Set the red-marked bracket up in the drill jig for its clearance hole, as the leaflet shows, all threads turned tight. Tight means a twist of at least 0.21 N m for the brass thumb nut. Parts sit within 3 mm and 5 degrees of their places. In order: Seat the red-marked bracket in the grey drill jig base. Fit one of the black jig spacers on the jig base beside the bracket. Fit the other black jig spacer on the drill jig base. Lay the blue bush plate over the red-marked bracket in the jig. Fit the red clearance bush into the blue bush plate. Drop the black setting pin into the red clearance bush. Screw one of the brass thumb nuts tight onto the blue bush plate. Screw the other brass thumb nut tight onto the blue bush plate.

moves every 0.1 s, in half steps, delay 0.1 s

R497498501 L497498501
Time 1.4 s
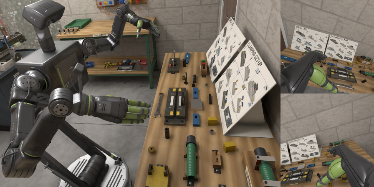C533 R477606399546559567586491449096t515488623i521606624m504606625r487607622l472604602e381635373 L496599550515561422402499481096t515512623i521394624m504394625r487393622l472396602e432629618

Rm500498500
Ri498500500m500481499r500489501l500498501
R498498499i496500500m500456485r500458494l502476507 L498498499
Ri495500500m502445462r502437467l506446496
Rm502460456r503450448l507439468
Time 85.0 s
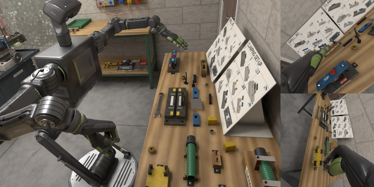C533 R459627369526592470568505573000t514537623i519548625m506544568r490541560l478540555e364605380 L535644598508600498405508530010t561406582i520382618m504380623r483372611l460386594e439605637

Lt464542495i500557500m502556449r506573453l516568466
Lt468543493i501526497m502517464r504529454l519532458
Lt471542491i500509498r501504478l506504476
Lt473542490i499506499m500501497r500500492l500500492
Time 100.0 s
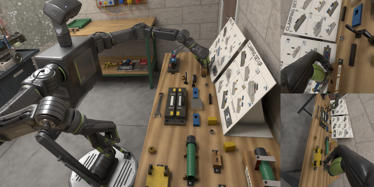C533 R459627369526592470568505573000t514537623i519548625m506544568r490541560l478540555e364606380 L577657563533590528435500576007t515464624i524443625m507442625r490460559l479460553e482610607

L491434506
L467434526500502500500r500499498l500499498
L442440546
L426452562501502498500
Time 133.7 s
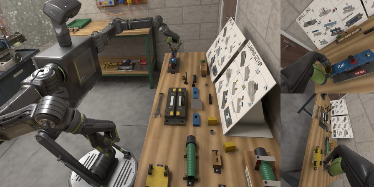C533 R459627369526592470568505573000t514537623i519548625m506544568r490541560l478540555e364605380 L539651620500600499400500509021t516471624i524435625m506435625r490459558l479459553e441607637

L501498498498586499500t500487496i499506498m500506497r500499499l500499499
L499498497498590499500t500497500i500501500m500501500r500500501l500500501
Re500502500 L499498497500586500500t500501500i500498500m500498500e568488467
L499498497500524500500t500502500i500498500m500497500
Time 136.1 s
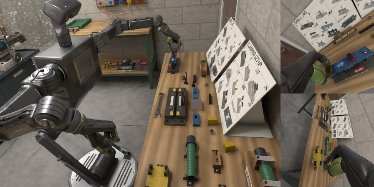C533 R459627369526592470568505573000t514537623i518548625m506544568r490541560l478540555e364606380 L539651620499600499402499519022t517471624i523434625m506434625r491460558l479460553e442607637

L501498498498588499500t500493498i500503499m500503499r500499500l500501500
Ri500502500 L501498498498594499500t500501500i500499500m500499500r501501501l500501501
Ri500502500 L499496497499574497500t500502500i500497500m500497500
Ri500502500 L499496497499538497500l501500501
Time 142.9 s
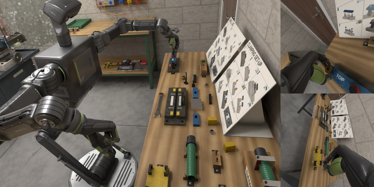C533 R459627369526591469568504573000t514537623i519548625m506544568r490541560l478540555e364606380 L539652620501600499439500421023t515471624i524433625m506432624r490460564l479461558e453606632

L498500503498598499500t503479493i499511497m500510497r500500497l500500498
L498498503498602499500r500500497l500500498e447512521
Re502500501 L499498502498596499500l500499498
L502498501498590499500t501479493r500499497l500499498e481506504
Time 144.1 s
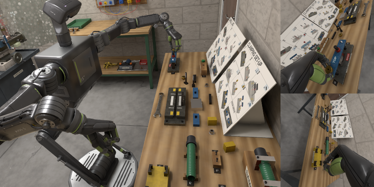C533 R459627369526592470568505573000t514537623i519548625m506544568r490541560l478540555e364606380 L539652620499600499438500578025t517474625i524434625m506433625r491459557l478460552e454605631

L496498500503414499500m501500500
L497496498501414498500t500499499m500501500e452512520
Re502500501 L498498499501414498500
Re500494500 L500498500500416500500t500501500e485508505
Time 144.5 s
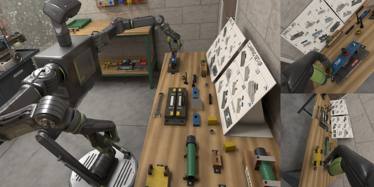C533 R459627369526592470568505573000t514537623i519548625m506544568r490541560l478540555e365606380 L539652620499600500403499526027t516474624i524432625m506432625r491459558l478460553e441607637

L500496500500416500500t500501500
L500500500501410498500
L500500500501404498500t499500500i499501500m501500500r500501502l501500503
L500498500500398500500t499498500r499501508l501501507
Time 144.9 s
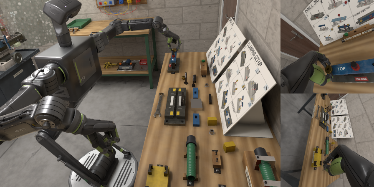C533 R459627369526592470568505573000t514537623i519548625m506544568r490541560l478540555e364606380 L539652620500600499404500471028t516475624i524432625m506432625r491459558l478460553e442607636

L500498500502394501500t500491498i499504499m500504499r499500506l500501505
L500498500502448501500t501483496i499508498m500508498r500499500l500499500
L500498500500534500500t502480494i499510498m499510497r500500497l501500497
L497498501499588502500i499509498r500500497l501499497
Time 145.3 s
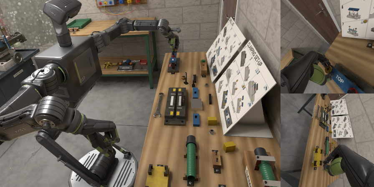C533 R459627369526592470568505573000t514537623i519548625m506544568r490541560l478540555e364606380 L539652620500600500436500423023t514472624i524434625m506434625r490459563l479460557e450606633

L496498502500602500500t503479494i499509498m500509497r500500497l500500498
L499500502498598499500t501480494i498511497m500510497l500500498
L500498500498590499500r500499497l500500498
L501498498497586501500l500499498
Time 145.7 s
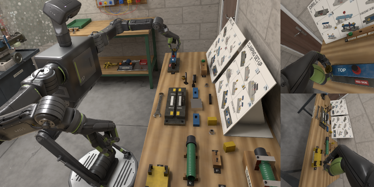C533 R459627369526592470568505573000t514537623i519548625m506544568r490541560l478540555e364606380 L539652620500600500403500477021t517471624i524434625m506434625r490460560l479460554e442607637

L501500498500586500500
L501498498500584500500i499510497m501509496r500499498l500499498
L500498500500586500500t500487496i499506498m501505498r500499499l500500499
L499498497498590499500t500497500i500501500m500501500r500500501l500500501
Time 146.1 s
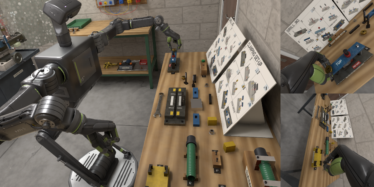C533 R459627369526592470568505573000t514537623i519548625m506544568r490541560l478540555e364606380 L539652620499600500408499539021t516471624i523435625m505435625r490459557l478459552e444607636

Re500502500 L499498497498590499500t500501500i500498500m499499500e572486465
L499498497498560499500t500502500i500497500m499497500
L499496497501524498500
Rt501503499 Li500499500
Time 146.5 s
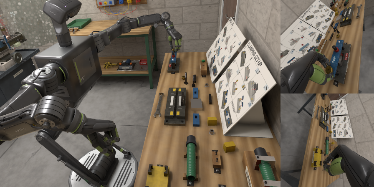C533 R459627369526592470568505573000t514537623i519548625m506544568r490541560l478540555e364606380 L539652620499600499446500584027t517475625i524432625m505433625r490459558l478459553e456605630

L498496499500500500500
hold
Lt499499499
L498500499500496500500
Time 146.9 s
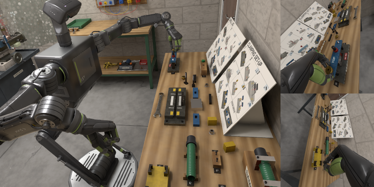C533 R459627369526592470568505573000t514537623i519548625m506544568r490541560l478540555e364606380 L539652620499600499446500584028t517475624i524432625m505432625r490459558l478459553e456605630

L497500501502464501500
L499498502502428501500t499498500
L497496501501412498500t500498500
L496496500501412498500
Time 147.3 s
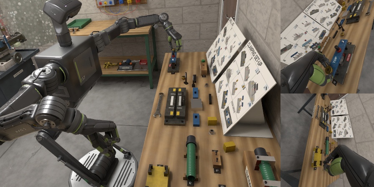C533 R459627369526592470568505573000t514537623i519548625m506544568r490541560l478540555e364606380 L539652620499600500426499567028t516475624i524432625m505432625r490459558l478459553e450606633

L498498499500414500500
L501498498500416500500t500501500m501500500r500500502l500501501
L501498498501416498500l500500502
Ri500502500 L500500500501412498500
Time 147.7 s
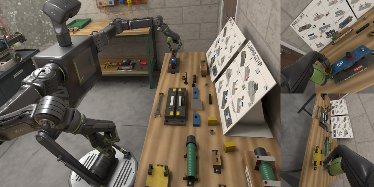C533 R459627369526592470568505573000t514537623i519548625m506544568r490541560l478540555e364606380 L539652620499600500400499509028t516474624i524432625m505432625r490459559l478459553e441607637

L500500500500406500500r500501502l501500501
L500498500500400500500t499497500i500504500m501504500r500501506l501502505
L500498500500394500500
L500498500503418499500i500501500m500499500
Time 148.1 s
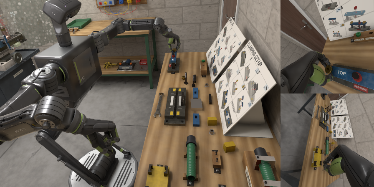C533 R459627369526592470568505573000t514537623i519548625m506544568r490541560l478540555e364606380 L539652620500600499417500444027t515474624i524432625m506432625r490460562l479460556e447606635

L497498501502498501500t501496499i500502499m499502499
L497500501499572502500t503487496i499505498m499507497r500500497l500500498
L495498504499600502500t503479493i499509497m500512495l501500497
L496498502498602499500t501481494m500510496
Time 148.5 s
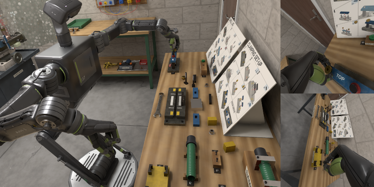C533 R459627369526592470568505573000t514537623i519548625m506544568r490541560l478540555e364606380 L539652620500600499422500437023t516472624i524435625m506433625r490460565l479461559e448606634

Re500498500 L499498502498594499500t499482494i498510497m500511496r500500497l501499497e468508510
L500496500498588499500
L502496501498586499500m500510497r500500497l500500498
L502496501498584499500r500500497l500500498
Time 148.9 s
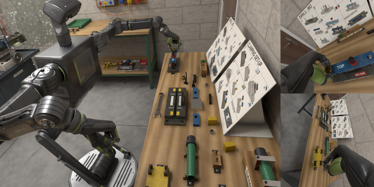C533 R459627369526592469568505573000t514537623i519548625m506544568r490541560l478540555e364606380 L539652620499600500400499503022t517471623i523435624m506434625r490460561l479460555e441607637

L500496500498584499500t499484495i499508498m500508497
L500496500498586499500t499493499i500503500m500503499r500499500l500499500
L500496500498592499500t500501500i500499500m500499500r500500502l500500501
L501496498498554499500i500499500m500499500
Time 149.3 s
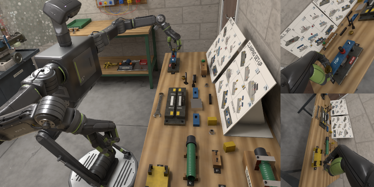C533 R459627369526592470568505573000t514537623i519548625m506544568r490541560l478540555e364606380 L539652620499600500421499561022t517472624i523435625m506434625r491460559l479460554e448606634

L501496498500478500500
L497498501502426501500
L497496501501412498500
L498498499501414498500
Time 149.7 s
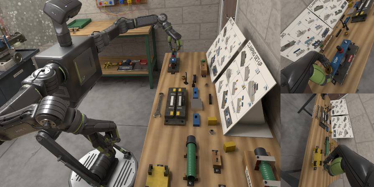C533 R459627369526592470568505573000t514537623i519548625m506544568r490541560l478540555e364606380 L539652620499600499419499559026t516474624i524433625m506433625r491460561l479460555e447606634

L498498499500416500500i500501499
L500498500500416500500t500498499
L500498500500414500500
L500498500502408501500i499502500
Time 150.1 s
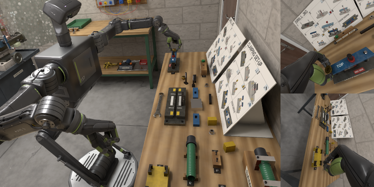C533 R459627369526592470568505573000t514537623i519548625m506544568r490541560l478540555e364606380 L539652620500600499400500500026t517473624i524433624m506432625r491460561l479460555e441606637

L500500500503404499500t499501501i500498501r499500505l500501505
L500498500501396498500t500493499i499502500m500505498r499500504l500500504
Re500502500 L499498502501396498500t501485497i499506499m500508498r500499500l500499500e568492467
L500498500500464500500t501481494i499509497m500510496r500500497l501499497
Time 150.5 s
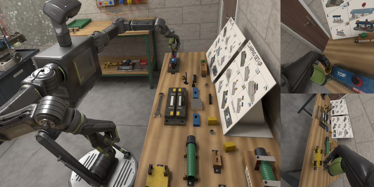C533 R459627369526592470568505573000t514537623i519548625m506544568r490541560l478540555e364606380 L539652620500600499424500435025t516473624i523432625m506432625r490460564l479461558e449606634

L500498500500550500500m500509497r500500497
L499498502499594502500t502480494i499509498m500511497r500500497l501499498
L499498502500602500500m500510497l500500498
L499498502498596499500r500499497l500500498e460508515
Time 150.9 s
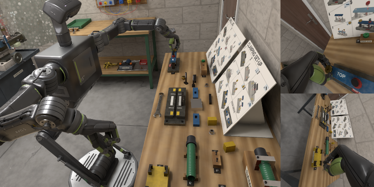C533 R459627369526592470568505573000t514537623i519548625m506544568r490541560l478540555e365606380 L539652620499600500415499447022t516471623i523434624m506434625r490460561l479460555e446606635

L500498500498588499500l500500498
L500498500498586499500
L501498498498586499500r500499498l500499498
L501498498500586500500
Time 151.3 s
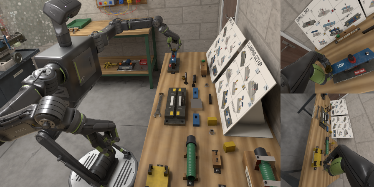C533 R459627369526592470568505573000t514537623i519548625m506544568r490541560l478540555e365607380 L539652620499600499401500512022t516471624i523434625m506434625r490459558l479460553e441607637

L501498498500586500500t501489497i499505499m500505498r500500499
L499498497498590499500t500499500i500501500m500501500r500501501l500501501
Re500502500 L499498497498578499500t499502500i500498500m500498500e561488470
L499498497500510500500i500498500m500497500r500500501
